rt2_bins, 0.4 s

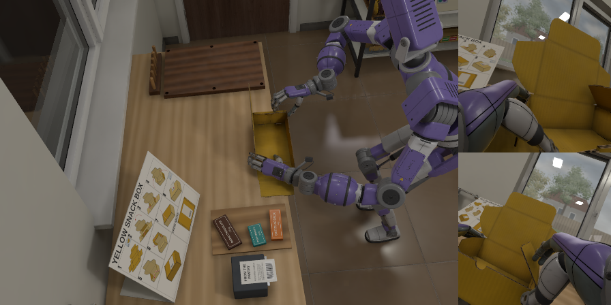R 532 -107 91, 57 26 -78, 81 1 59, 61, tips 14 8 124, 21 84 125, 4 84 125, -12 85 122. L 633 79 31, 31 -82 -48, -89 -6 -46, 90, tips 26 5 124, 21 -101 125, 4 -100 126, -12 -100 122. Base. Camera 733 1101 1429, 2 -61 -80, -100 6 -7

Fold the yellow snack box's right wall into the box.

0 130 134 125 106 153 147 104 129 129 128 128 128 128 128 128 128 128 128 128 128 128 128 128 128 128 0 128 128 128 128 128 128 128 128 128 128 128 128 128 128 128
